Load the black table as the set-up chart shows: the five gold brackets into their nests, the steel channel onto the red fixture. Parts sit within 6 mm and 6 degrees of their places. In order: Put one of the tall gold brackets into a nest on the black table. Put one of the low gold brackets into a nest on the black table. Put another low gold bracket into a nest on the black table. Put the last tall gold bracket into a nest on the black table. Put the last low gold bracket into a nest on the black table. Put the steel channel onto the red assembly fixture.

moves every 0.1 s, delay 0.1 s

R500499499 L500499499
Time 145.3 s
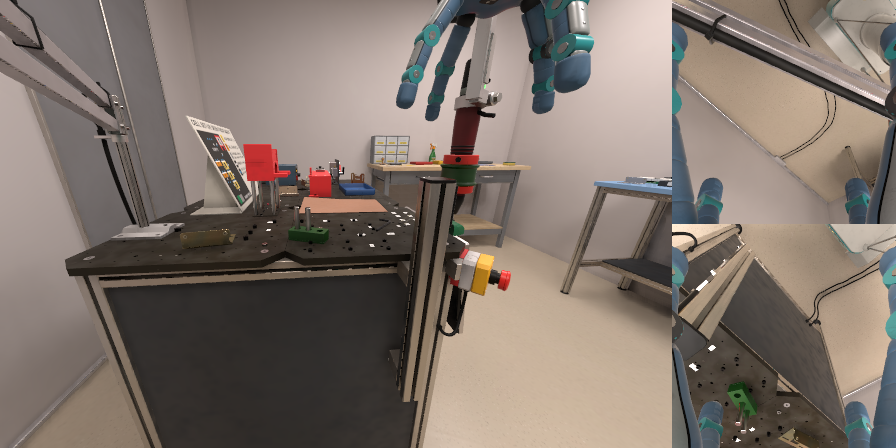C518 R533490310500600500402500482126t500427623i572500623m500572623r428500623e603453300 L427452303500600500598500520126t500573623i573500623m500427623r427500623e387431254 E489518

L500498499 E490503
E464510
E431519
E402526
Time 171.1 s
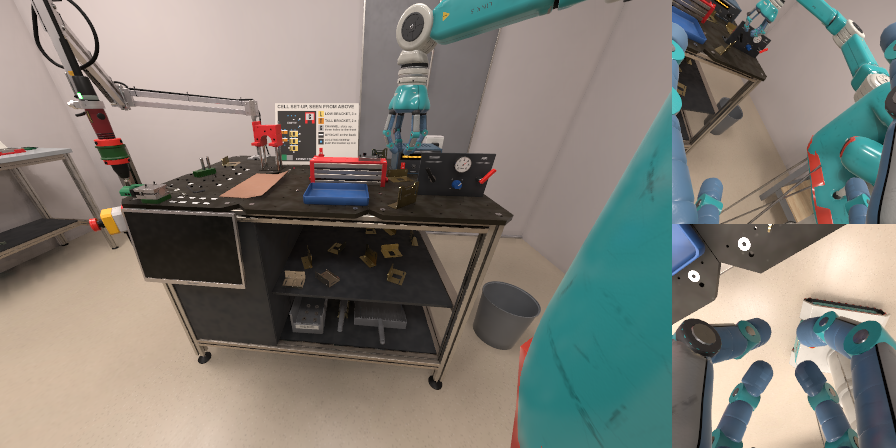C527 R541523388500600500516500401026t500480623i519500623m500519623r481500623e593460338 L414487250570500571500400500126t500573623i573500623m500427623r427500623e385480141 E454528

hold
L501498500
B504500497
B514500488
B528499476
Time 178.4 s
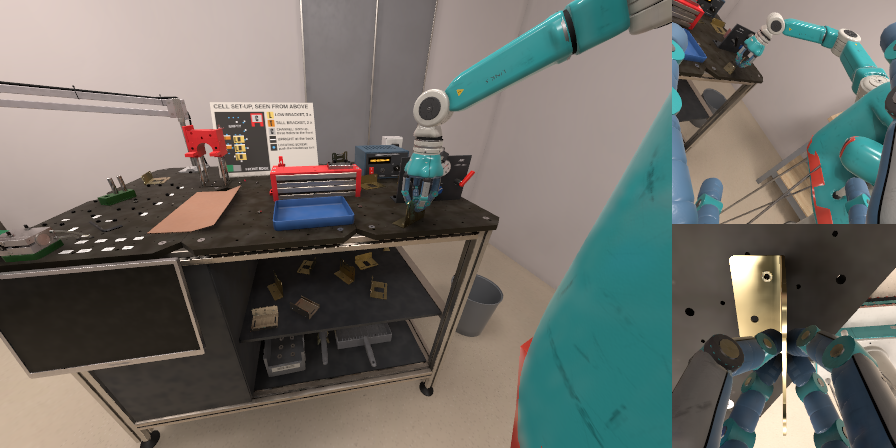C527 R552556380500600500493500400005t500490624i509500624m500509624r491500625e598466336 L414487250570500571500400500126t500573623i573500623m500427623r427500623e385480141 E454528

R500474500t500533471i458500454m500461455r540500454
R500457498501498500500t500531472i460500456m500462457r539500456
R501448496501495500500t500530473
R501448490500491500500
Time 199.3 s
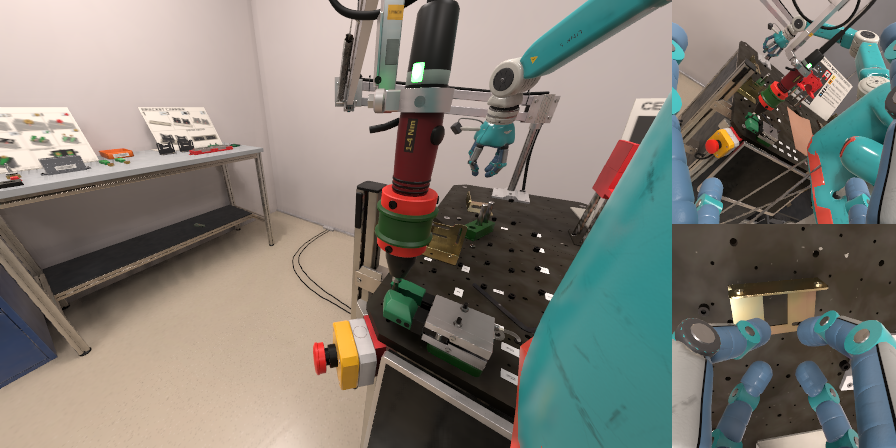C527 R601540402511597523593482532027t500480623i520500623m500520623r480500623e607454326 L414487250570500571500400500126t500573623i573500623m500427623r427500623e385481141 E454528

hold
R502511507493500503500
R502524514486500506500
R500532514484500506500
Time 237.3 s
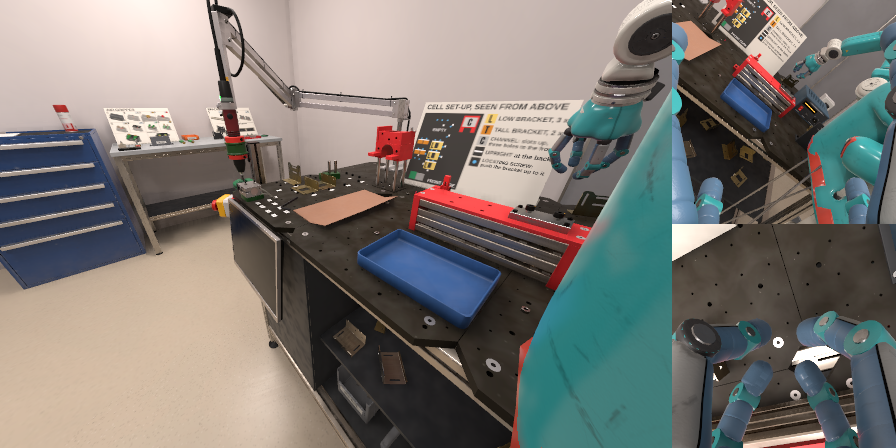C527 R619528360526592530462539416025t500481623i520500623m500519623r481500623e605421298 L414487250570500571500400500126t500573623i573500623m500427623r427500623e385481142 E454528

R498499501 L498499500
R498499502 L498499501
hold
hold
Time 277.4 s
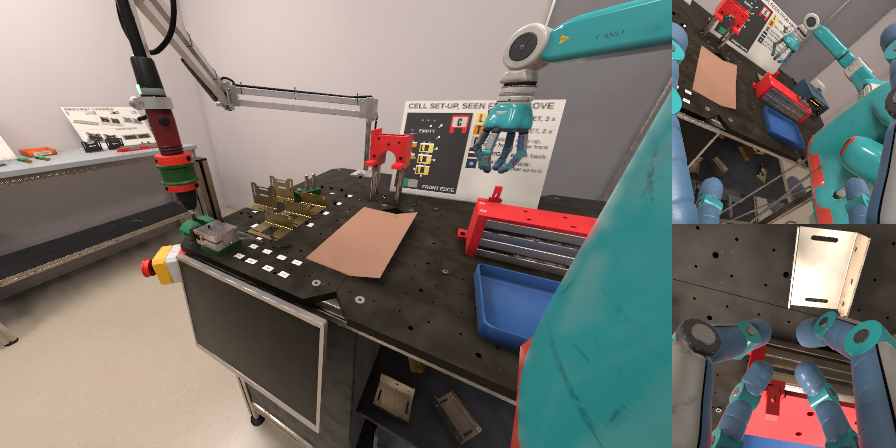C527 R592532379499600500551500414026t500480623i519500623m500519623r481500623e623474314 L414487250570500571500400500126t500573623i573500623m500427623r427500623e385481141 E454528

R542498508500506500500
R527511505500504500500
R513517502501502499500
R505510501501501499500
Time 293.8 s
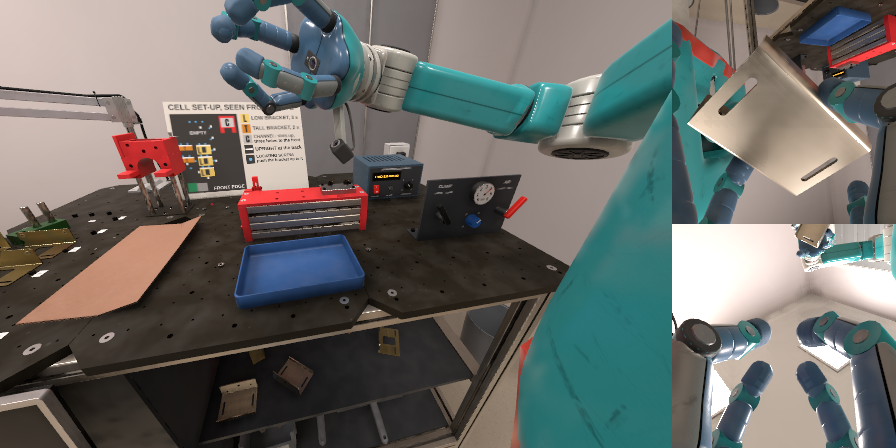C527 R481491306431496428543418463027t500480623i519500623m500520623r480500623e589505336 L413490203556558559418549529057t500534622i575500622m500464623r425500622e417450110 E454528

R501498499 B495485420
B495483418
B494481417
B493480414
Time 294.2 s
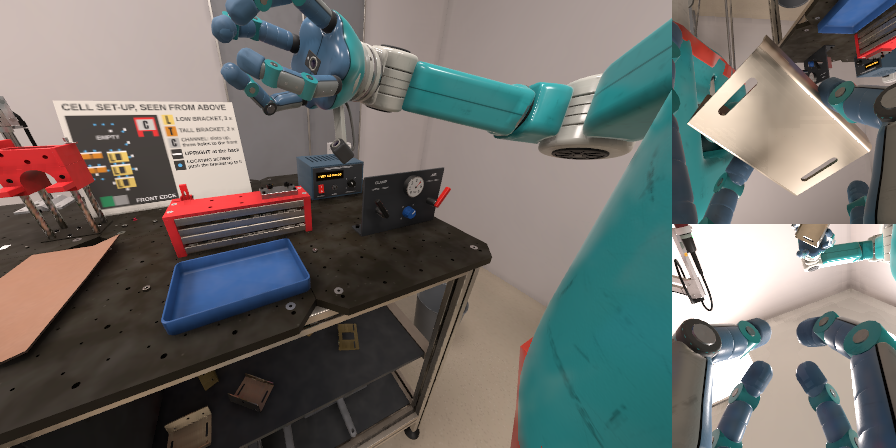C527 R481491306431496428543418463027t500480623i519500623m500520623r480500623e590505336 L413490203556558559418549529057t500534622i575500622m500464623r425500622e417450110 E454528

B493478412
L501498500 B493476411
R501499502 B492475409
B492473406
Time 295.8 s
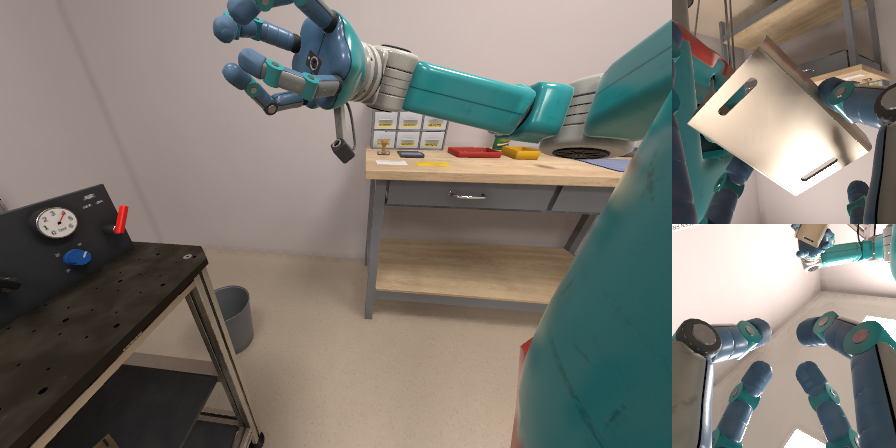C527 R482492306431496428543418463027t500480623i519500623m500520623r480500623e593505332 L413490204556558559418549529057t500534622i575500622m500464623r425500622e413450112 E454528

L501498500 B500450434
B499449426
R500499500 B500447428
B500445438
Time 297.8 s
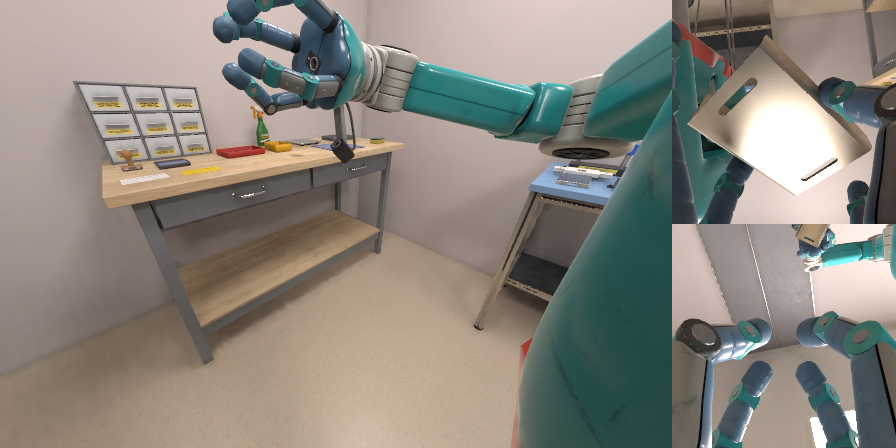C527 R482492306431496428543418463027t500480623i519500623m500520623r480500623e591505334 L413490204556558559418549529057t500534622i575500622m500464623r425500622e415450111 E454528

L501498497 B495425500
B494426489
R501498499
hold
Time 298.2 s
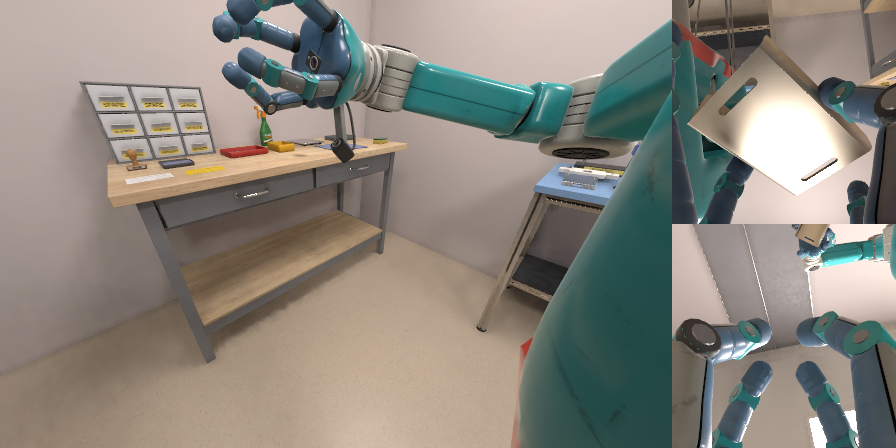C527 R482491306431496428543418463027t500480623i519500623m500520623r480500623e590505336 L413490203556558559418549529057t500534622i575500622m500464623r425500622e417450109 E454528

L500499502
hold
hold
R501497497
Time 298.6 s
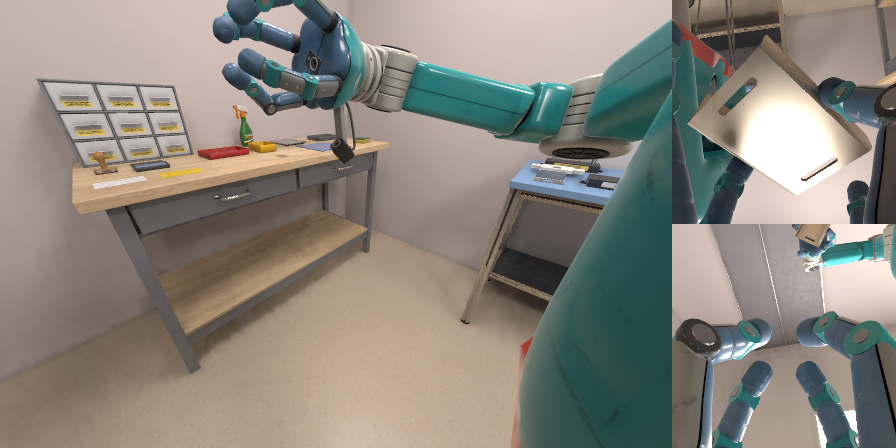C527 R482492307431496428543417463027t500480623i519500623m500520623r480500623e590505335 L414490204556558558418549529057t500534622i575500622m500464623r425500622e418450109 E454528

hold
hold
hold
hold
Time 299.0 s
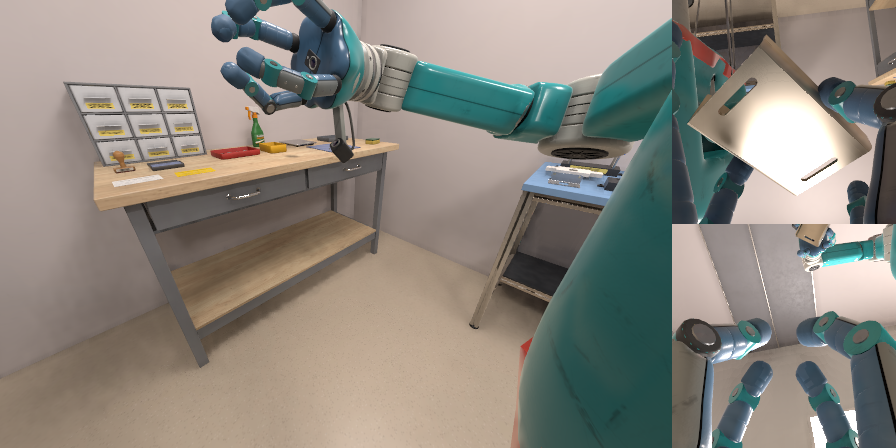C527 R481491306431496428543418463027t500480623i519500623m500520623r480500623e589505336 L414490203556558559418549529057t500534622i575500622m500464623r425500622e417450109 E454528

R500498498 L500499498 B499500503
B493500501
B484501496
B475500509
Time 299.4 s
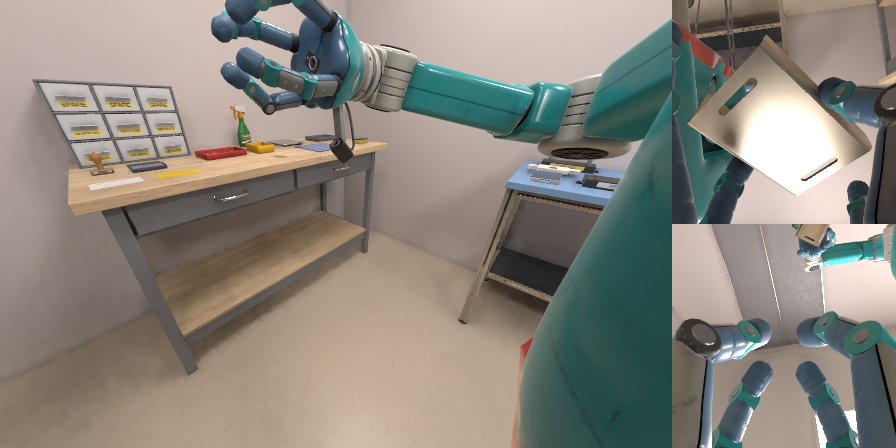C527 R481492307431496428543417463027t500480623i519500623m500520623r480500623e590505336 L414491204557558559418549530057t500534622i575500622m500464623r425500622e417450109 E454528

B465502493
R503498498 B456502496
B449502501
B442502506
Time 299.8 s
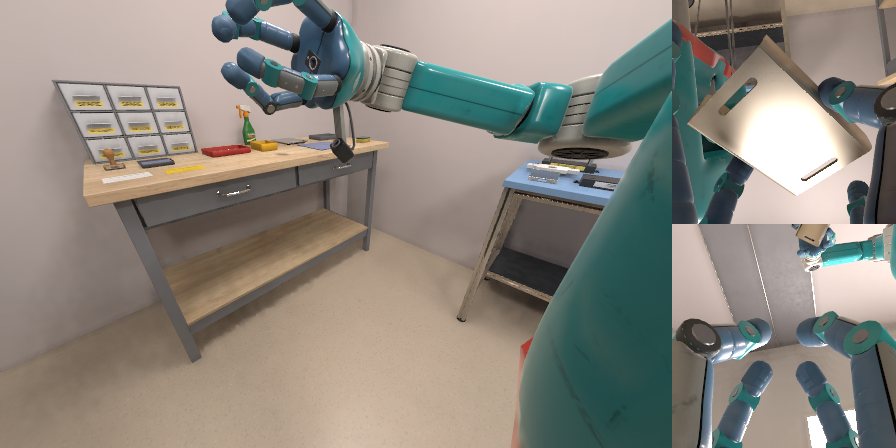C527 R481492306431496428543418463027t500480623i519500623m500520623r480500623e590505335 L414490204556558559418549529057t500534622i575500622m500464623r425500622e418450109 E454528

B437502511
B434501515
B432501518
B432501518
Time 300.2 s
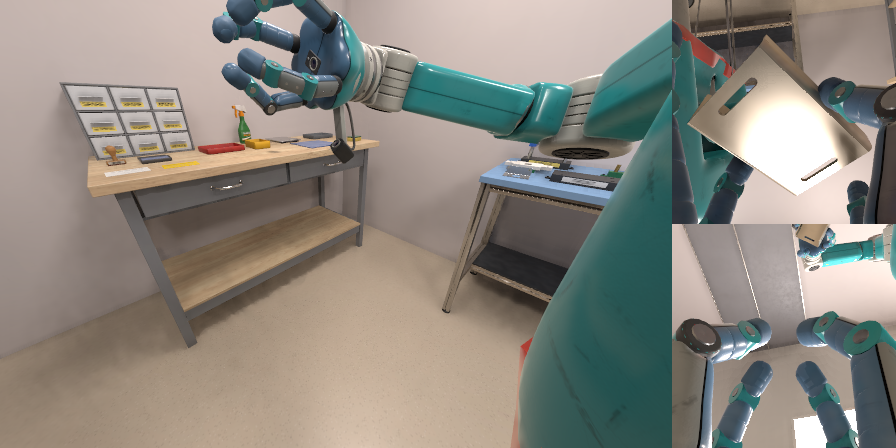C527 R481492307431496428543418463027t500480623i519500623m500520623r480500623e592505333 L414490204556558559418549529057t500534622i575500622m500464623r425500622e421450106 E454528

B434501518
B438501517
B443501517
B451501517
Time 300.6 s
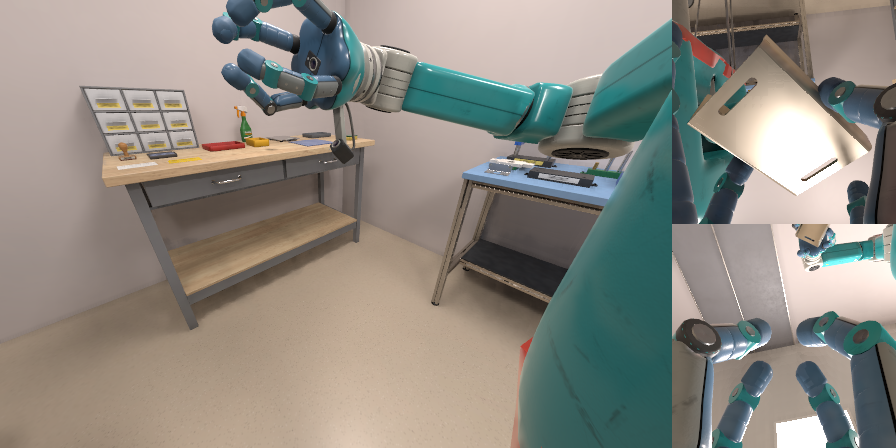C527 R481492307431496428543418463027t500480623i519500623m500520623r480500623e589505336 L414491204556558559418549529057t500534622i575500622m500464623r425500622e417450109 E454528

B459501516
B469501515
B479501514
B490501511
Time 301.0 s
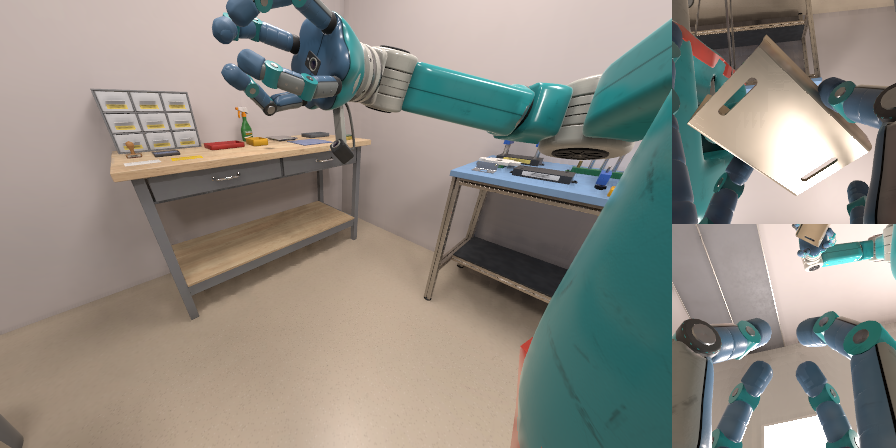C527 R481491306431496428543418463027t500480623i519500623m500520623r480500623e589505336 L414490204556558559418549529057t500534622i575500622m500464623r425500622e417450110 E454528

hold
hold
hold
hold
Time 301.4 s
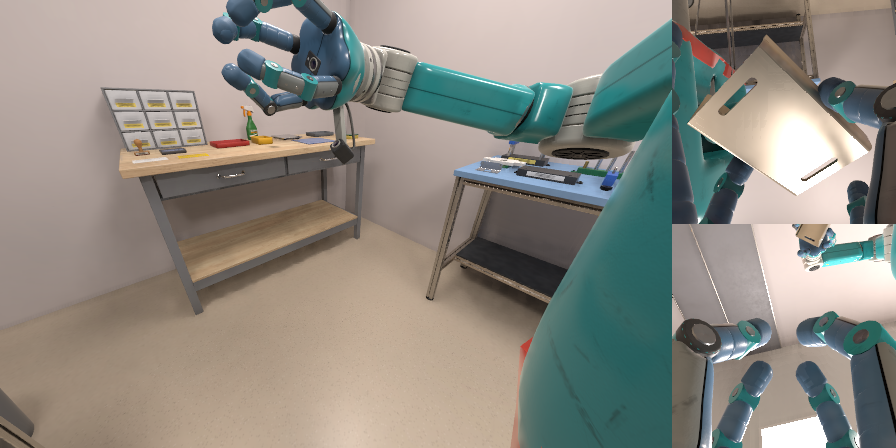C527 R481492307431496428543418463027t500480623i519500623m500520623r480500623e590505336 L414491204556558559418549529057t500534622i575500622m500464623r425500622e418450109 E454528

hold
hold
L492501485496498501500 B500500500
L485502467491496502500
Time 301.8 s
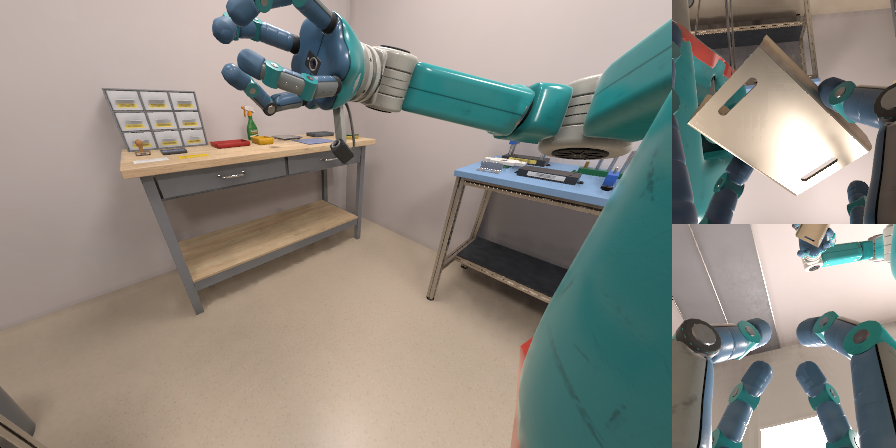C527 R481492307431496428543418463027t500480623i519500623m500520623r480500623e590505336 L414491204556558559418549529057t500534622i575500622m500464623r425500622e417450109 E454528

L481503456488495502500
L478504453487494502500
L476504453487494503500e519499492
R500499500 L476504452487494503500e516500493
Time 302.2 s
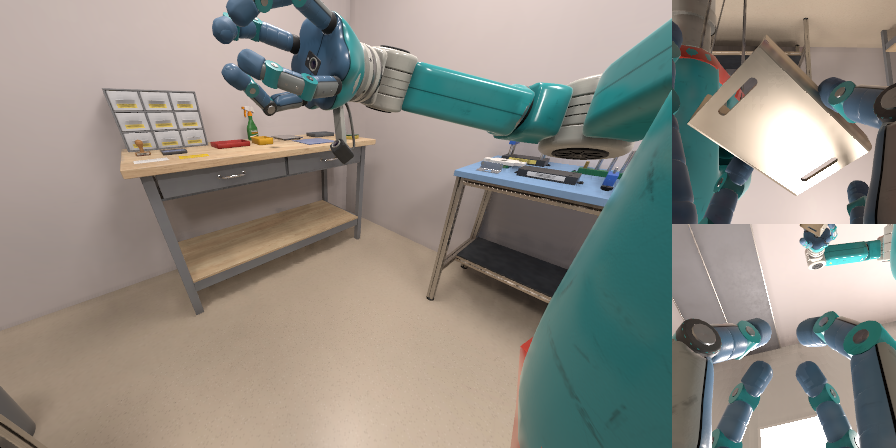C527 R481492307431496428543418463027t500480623i519500623m500520623r480500623e589505336 L405493187550569553415550515057t500534622i575500622m500464623r425500622e426449105 E454528

L477504451487493503500
L477505451488492503500
L476505452488493504500
L476504452488493504500e506497499
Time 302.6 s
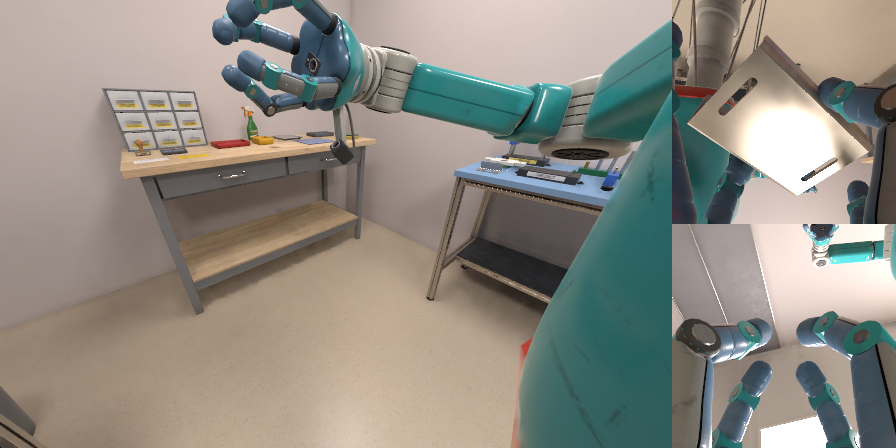C527 R481492306431496428543418463027t500480623i519500623m500520623r480500623e589505336 L395496166542579544412548497057t500534622i575500622m500464623r425500622e432448103 E454528

L476504452488492504500t500466484m500548467e505498499
L476505452488492505500e503498500
L477505452488492505500
L477504452488491505500
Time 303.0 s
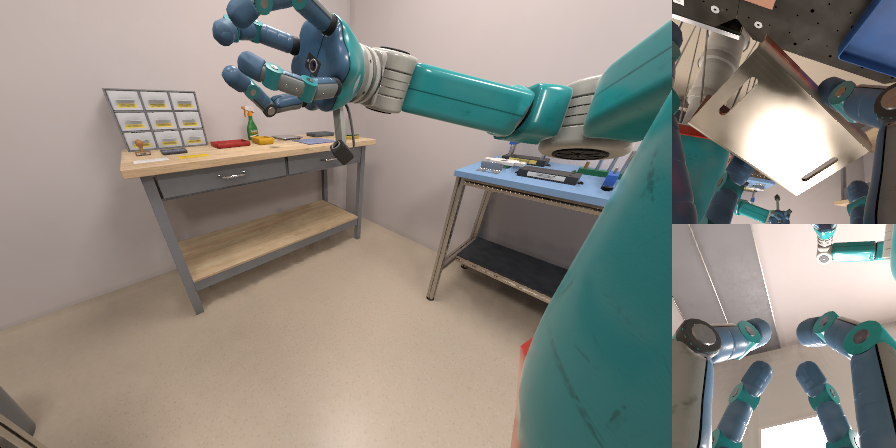C527 R481492306431496428543418463027t500480623i519500623m500520623r480500623e590505336 L384499145532589534411540479057t500535623i575500622m500465623r425500622e435447102 E454528

L476504452489491505500
L476505453490491506500e495499502
L477505453490491506500e494500502
L477504452490491506500e493501502
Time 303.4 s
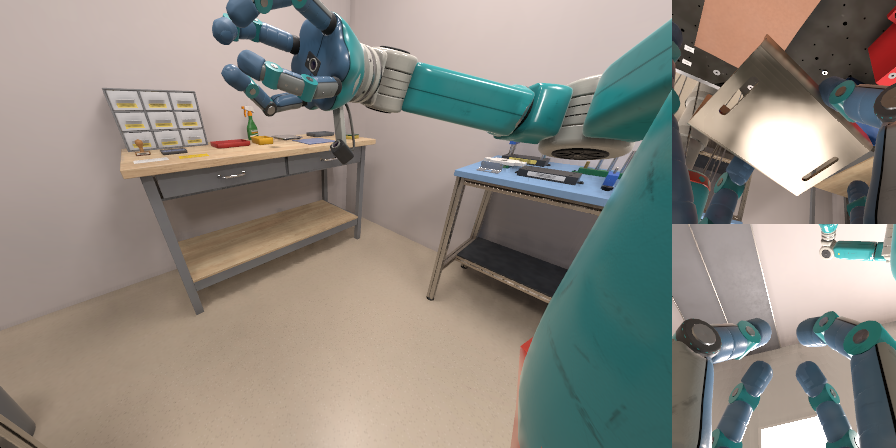C527 R481492307431496428543418463027t500480623i519500623m500520623r480500623e590505336 L374501124521595522412529462057t500535623i575500622m500465623r425500622e434445103 E454528

L477504452490491507500e490500503
L476505453490491507500e489501504
L477505453490491507500e487503504
L478505456491491507500
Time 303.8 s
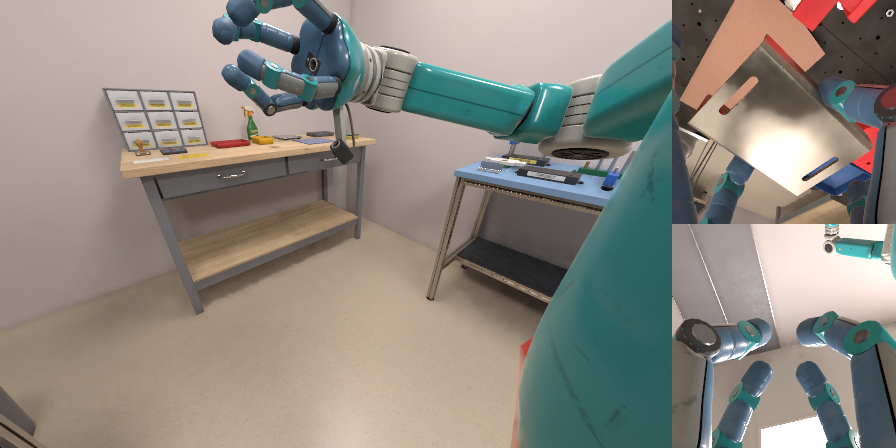C527 R481492307431496428543418463027t500480623i519500623m500520623r480500623e590505336 L364504103510599511416514447057t500535623i575500622m500465623r425500622e430446105 E454528

L483510466493493506500
L489514479495495505500
L495509491
L499501497499499501500
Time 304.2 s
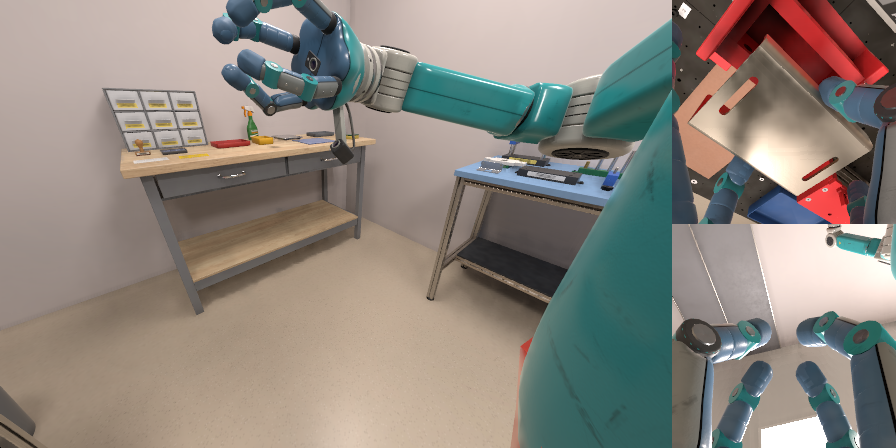C527 R481492307431496428543418463027t500480623i519500623m500520623r480500623e590505336 L357508089502600501421502438057t500535623i575500622m500465623r425500622e425447106 E454528

hold
hold
hold
hold
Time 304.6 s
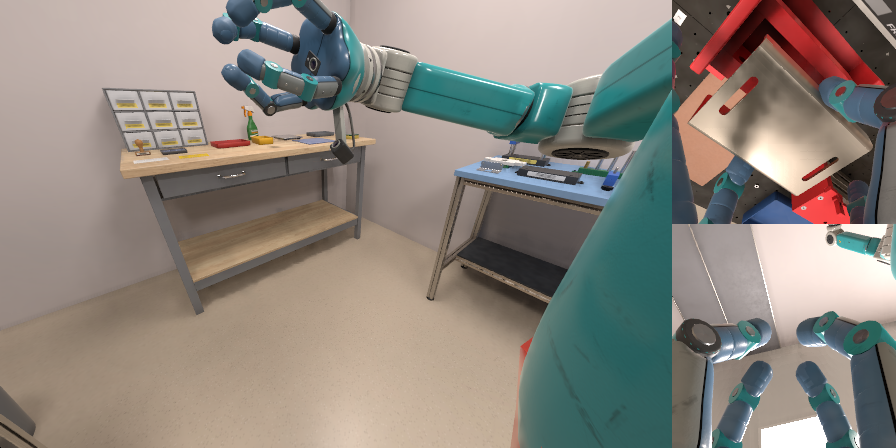C527 R481492306431496428543418463027t500480623i519500623m500520623r480500623e590505336 L356510088500600500422500437057t500535623i575500622m500465623r425500622e424447106 E454528

L500498501
hold
hold
hold
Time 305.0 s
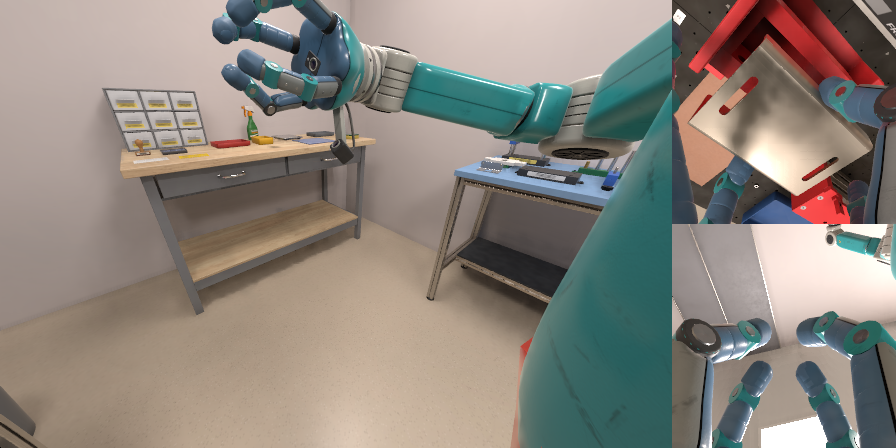C527 R481492306431496428543418463027t500480623i519500623m500520623r480500623e590505336 L356510088500600500422500437057t500535623i575500622m500465623r425500622e424447106 E454528

L504506498497499502500
L507514496494499504500
L507514496496499503500
L503510498
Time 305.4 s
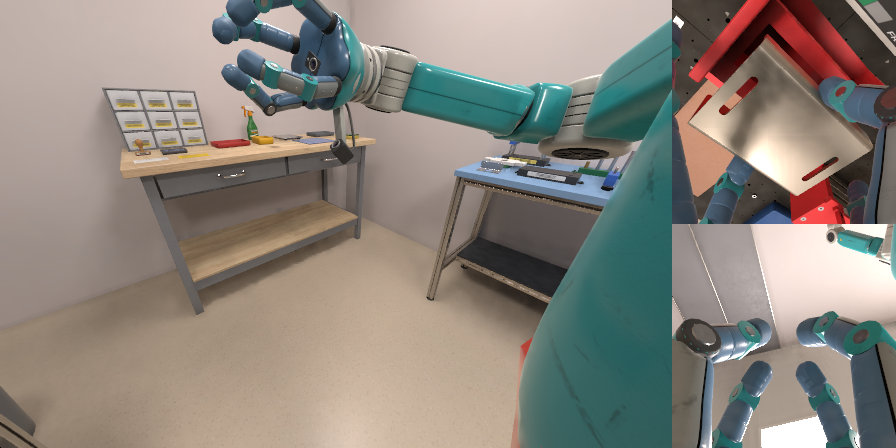C527 R481492307431496428543418463027t500480623i519500623m500520623r480500623e590505336 L356512087498600497423497436057t500535623i575500622m500465623r425500622e427446105 E454528

L501505497
L500501496
L497498493
L493498492
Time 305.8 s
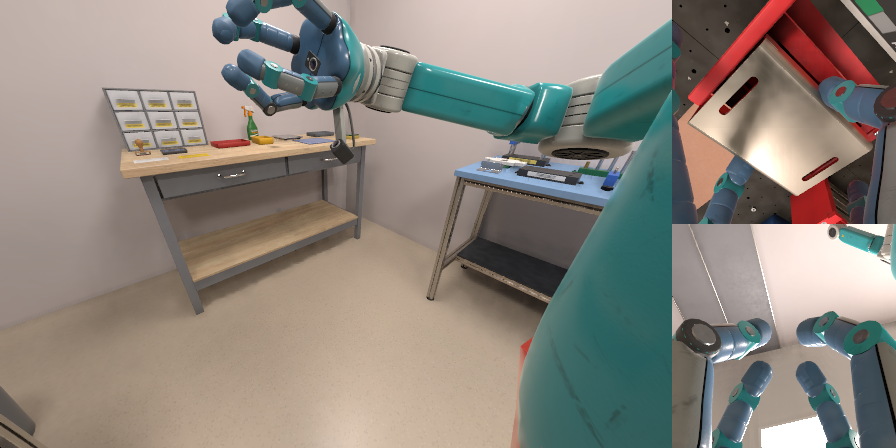C527 R481492306431496428543418463027t500480623i519500623m500520623r480500623e590505336 L358516086497600495423494436057t500535623i575500622m500465623r425500622e428447105 E454528

L492498492501500499500
L492499493502500498500
L495501496502500498500
L497503498501500498500
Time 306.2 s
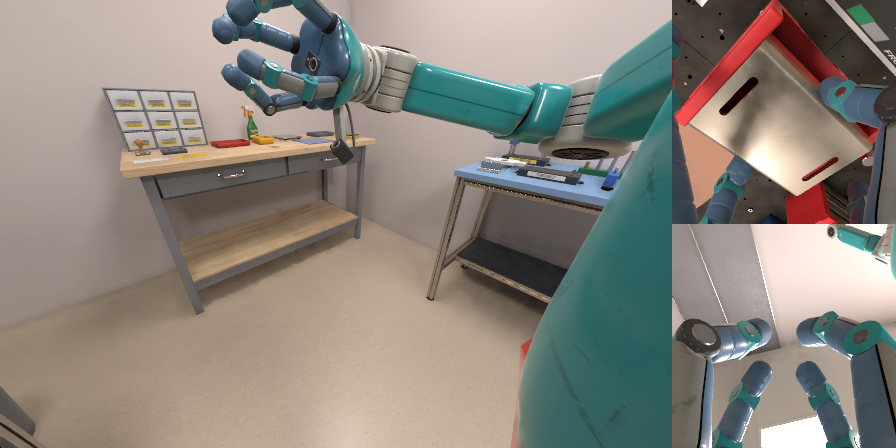C527 R481492307431496428543418463027t500480623i519500623m500520623r480500623e590505336 L354517083498600497423497436057t500535623i575500622m500464623r425500622e422448107 E454528

L499506499
L500506500
L500503500
L500500500
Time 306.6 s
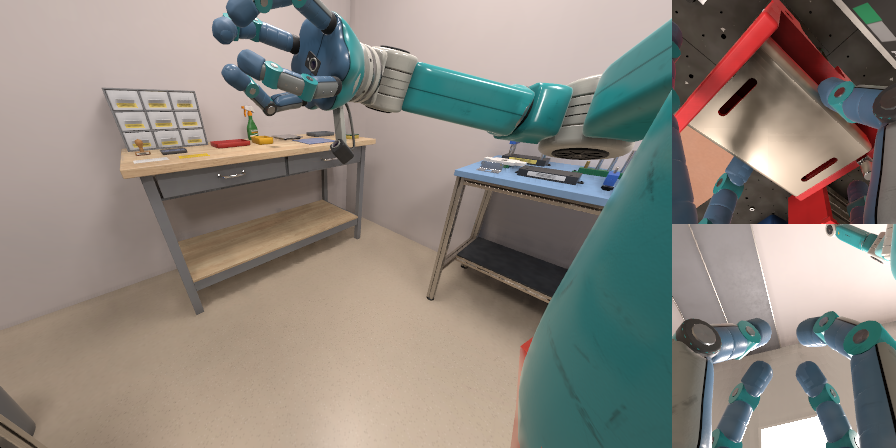C527 R481492307431496428543418463027t500480623i519500623m500520623r480500623e590505335 L354519083501600498423499436057t500534623i575500622m500464623r425500622e420449108 E454528

hold
hold
hold
Lt500473490m500540479
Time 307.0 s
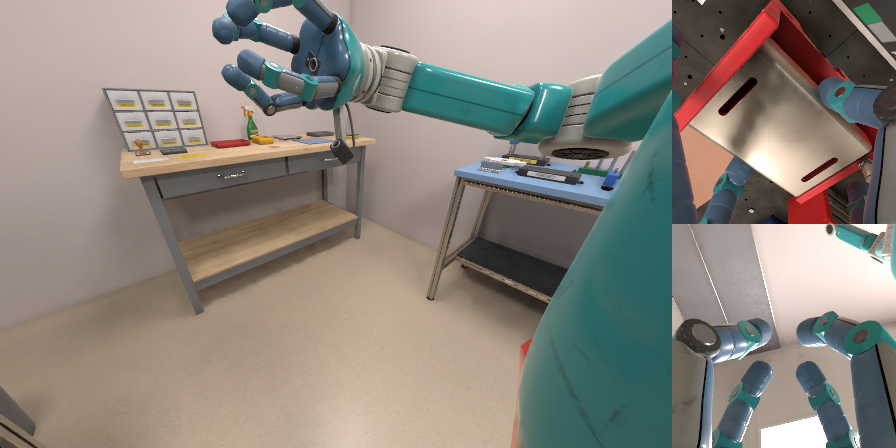C527 R481492307431496428543418463027t500480623i519500623m500520623r480500623e589505336 L354519083500600497423499436057t500534623i575500622m500464623r425500622e420449108 E454528

Lt500490498m500516496
Lt500501500m500499500
Lt500502500m500498500
Lt500503499m500497500
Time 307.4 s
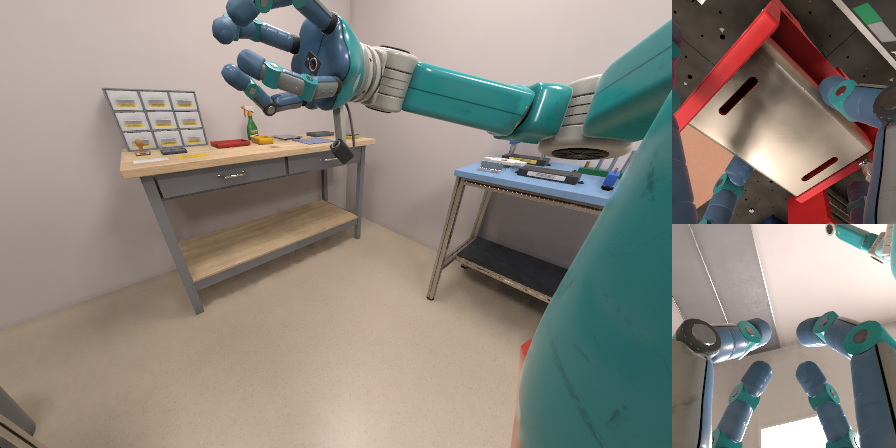C527 R481492307431496428543418463027t500480623i519500623m500520623r480500623e589505336 L354519083500600497423499436058t500535623i575500622m500464623r425500622e420449108 E454528

Lt500504500m500497500
Lt500506500i510500495m500494500r490500495
Li515500491m500495500r485500491
Li515500490m500497500r485500490
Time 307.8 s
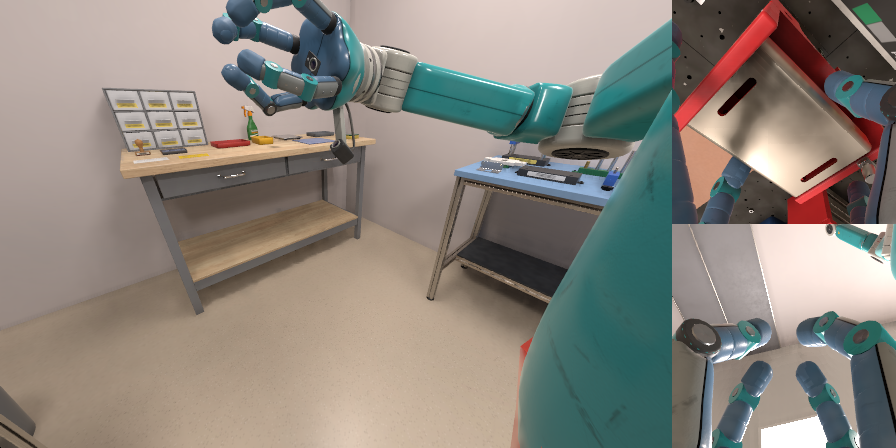C527 R481492306431496428543418463027t500480623i519500623m500520623r480500623e590505336 L354519083500600497423499436068t500540623i577500622m500459623r423500622e420449108 E454528

Li512500491r488500491
Li508500494r492500494
hold
Li503500497r497500497
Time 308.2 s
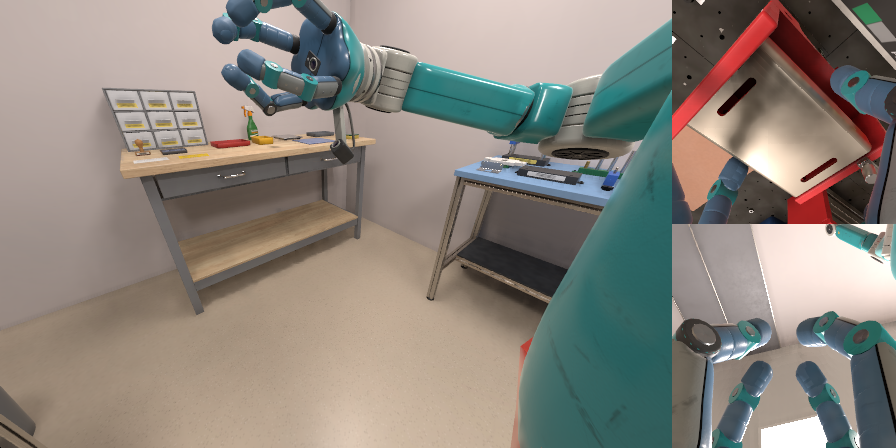C527 R481492306431496428543418463027t500480623i519500623m500520623r480500623e590505336 L354519083500600497423499436074t500543623i593500611m500456623r407500611e420449108 E454528

hold
hold
L501485500
L502472499i500500501r500500501e507498497
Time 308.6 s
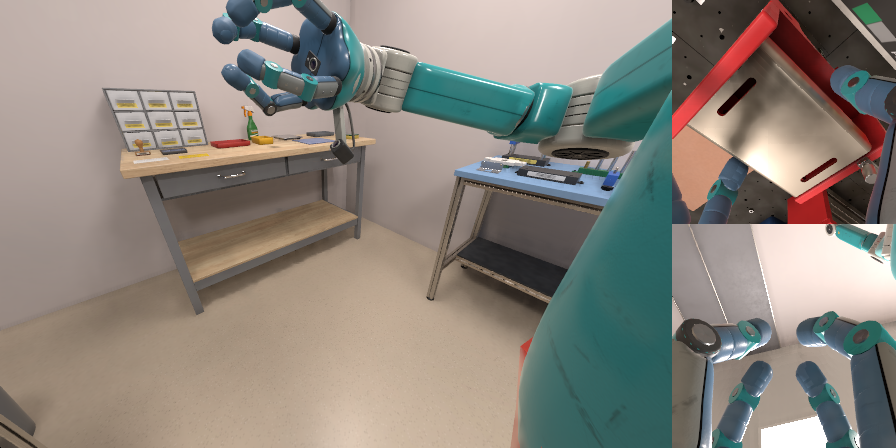C527 R481492306431496428543418463027t500480623i519500623m500520623r480500623e590505336 L354519083500600497423499436074t500543623i595500609m500456623r405500609e420449108 E454528

L507463496e511497495
L510460494i501500500r499500500
L514461493
L515465492
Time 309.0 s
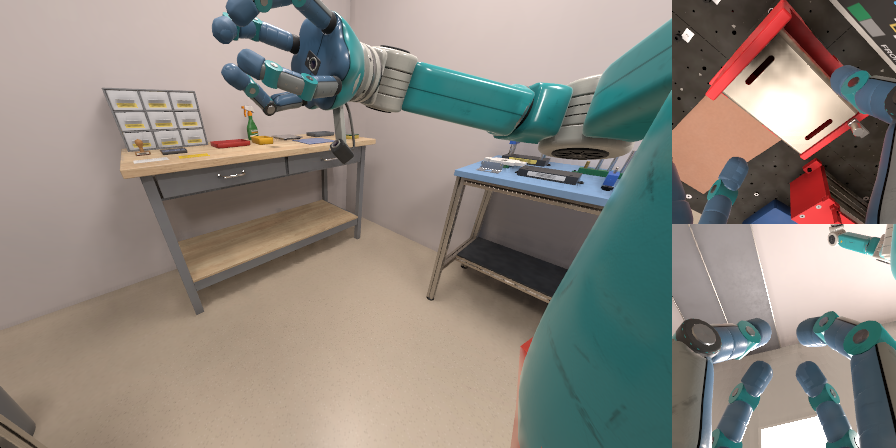C527 R481492306431496428543418463027t500480623i519500623m500520623r480500623e589505336 L356506082500600497423498436074t500543623i596500609m500456623r404500609e424447106 E454528

L514470493
L511476494
L506486497
hold
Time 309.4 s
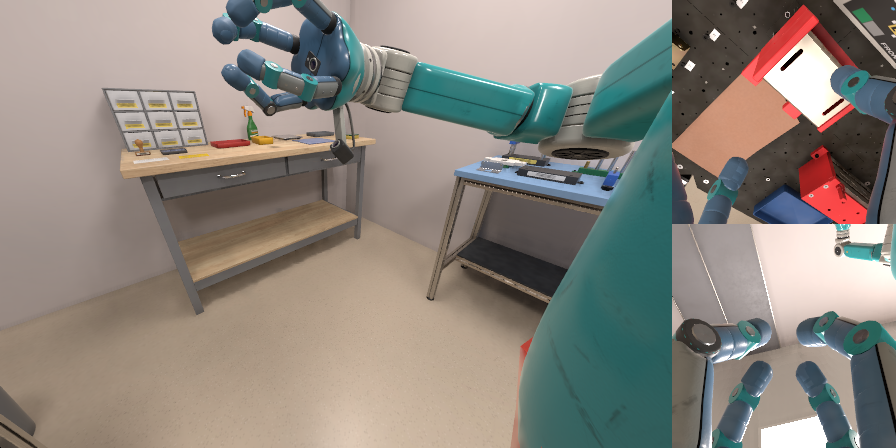C527 R481492306431496428543418463027t500480623i519500623m500520623r480500623e589505336 L362493079500600497423498436074t500543623i596500608m500456623r404500609e429444106 E454528

hold
hold
hold
hold
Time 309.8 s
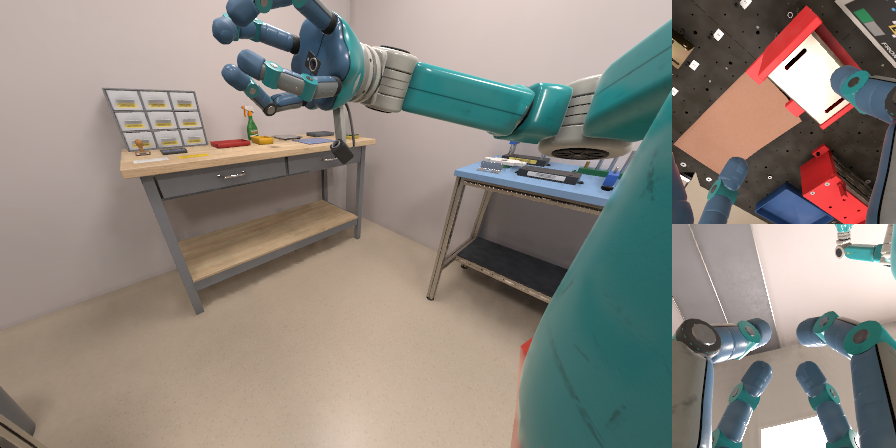C527 R481492306431496428543418463027t500480623i519500623m500520623r480500623e590505336 L363492079500600497423498436074t500543623i596500608m500456623r404500609e430444106 E454528

hold
hold
hold
hold
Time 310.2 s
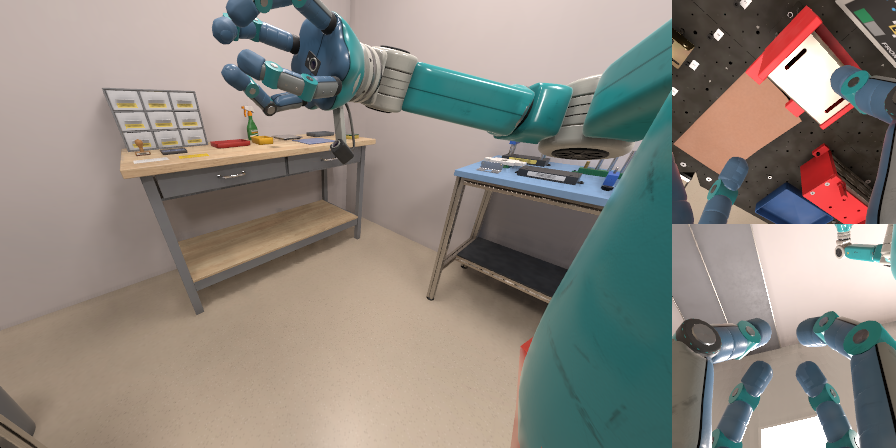C527 R481492306431496428543418463027t500480623i519500623m500520623r480500623e590505336 L362492079500600497423498436074t500543623i596500608m500456623r404500609e430444106 E454528

hold
hold
hold
hold
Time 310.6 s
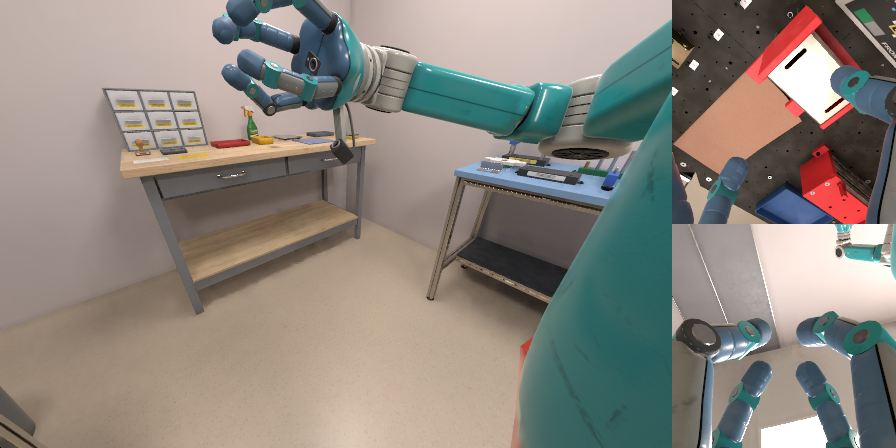C527 R481492307431496428543418463027t500480623i519500623m500520623r480500623e590505336 L362492079500600497423498436074t500543623i596500608m500456623r404500609e429444106 E454528

hold
hold
hold
hold
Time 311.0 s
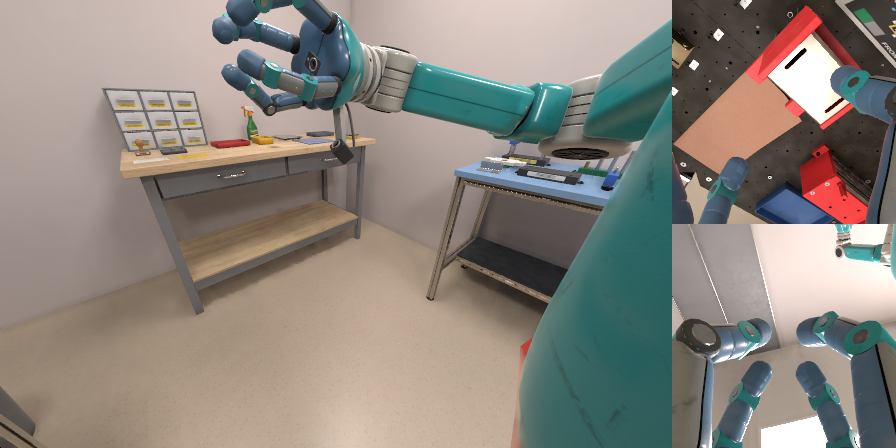C527 R481492307431496428543418463027t500480623i519500623m500520623r480500623e590505336 L362492079500600497423498436074t500543623i596500608m500456623r404500609e429444106 E454528

done
